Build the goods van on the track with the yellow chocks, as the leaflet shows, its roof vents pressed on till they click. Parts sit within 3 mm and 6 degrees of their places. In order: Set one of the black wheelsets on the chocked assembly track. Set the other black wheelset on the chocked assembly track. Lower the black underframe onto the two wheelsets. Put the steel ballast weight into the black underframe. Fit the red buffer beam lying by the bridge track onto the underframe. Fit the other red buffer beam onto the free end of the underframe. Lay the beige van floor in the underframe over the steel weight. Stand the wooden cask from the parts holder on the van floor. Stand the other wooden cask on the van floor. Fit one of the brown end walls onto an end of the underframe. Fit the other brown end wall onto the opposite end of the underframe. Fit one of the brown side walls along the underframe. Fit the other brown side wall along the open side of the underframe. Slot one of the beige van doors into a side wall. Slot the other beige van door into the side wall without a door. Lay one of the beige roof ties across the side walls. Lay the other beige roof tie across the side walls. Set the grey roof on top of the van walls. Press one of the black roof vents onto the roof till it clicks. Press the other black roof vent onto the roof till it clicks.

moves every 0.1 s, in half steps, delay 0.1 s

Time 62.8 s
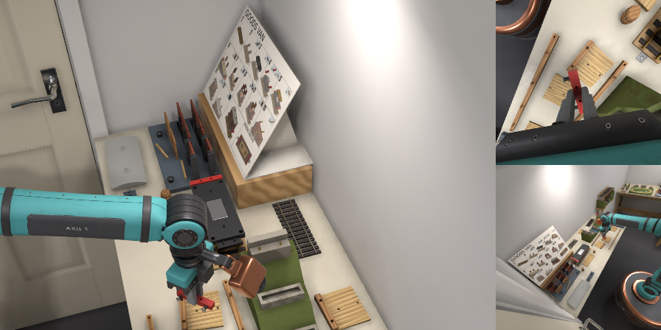C541 R461785474499600499537501593014

R542492639503438499500
R548492636500440500500
R553494632500442500500
R554502623503448499500
R549514608503454499500
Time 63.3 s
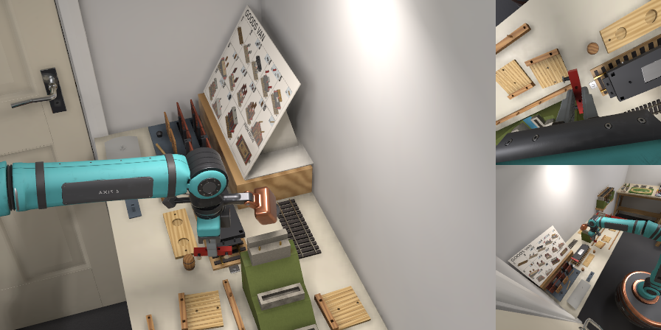C541 R471783505500600499489501599014

R534530569503470499500
R516540534
R505530508
R499514502500500500500
hold
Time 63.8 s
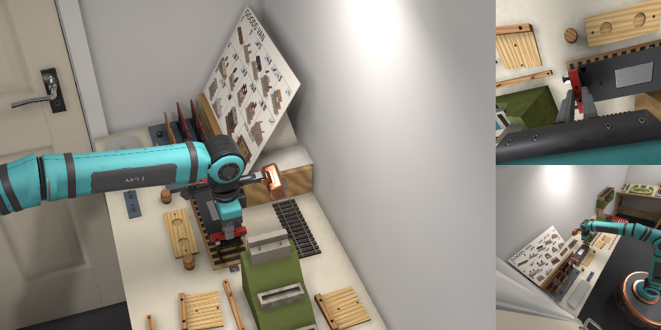C541 R477790517500600500472500596014

R498498499
hold
hold
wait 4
R497500501
R497502501
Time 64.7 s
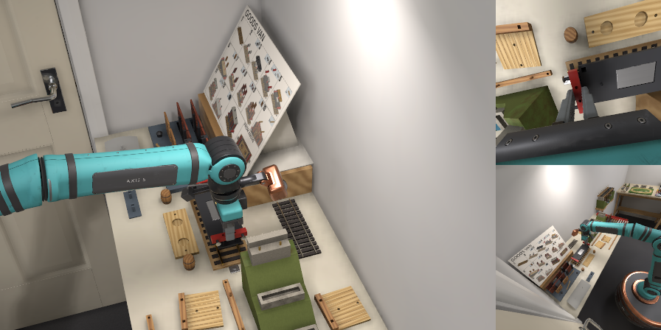C541 R477790517499600500472500596014

R497506501501500498500
R498508499
R498510499
R498508499
R497508501
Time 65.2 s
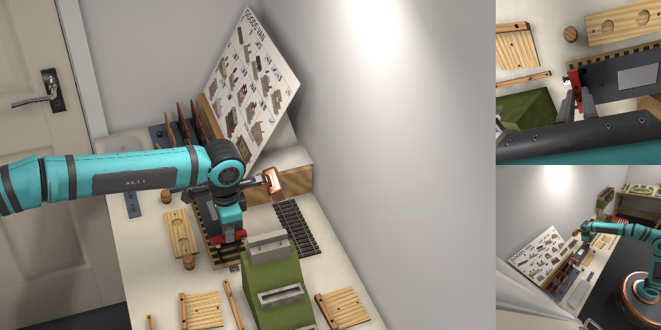C541 R477793517500600500472500596014

R497508501
R497508501
R498504499
hold
hold
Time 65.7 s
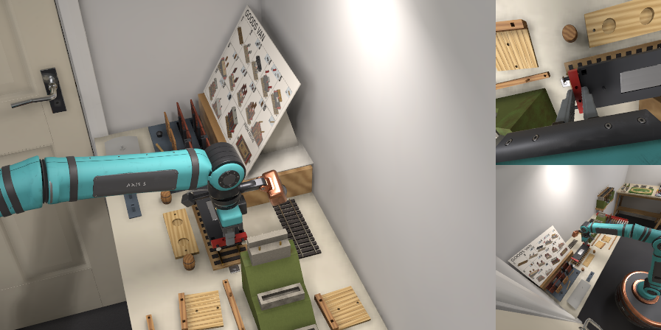C541 R477795517500600500472500596014

hold
R497498501500500500511
hold
hold
hold
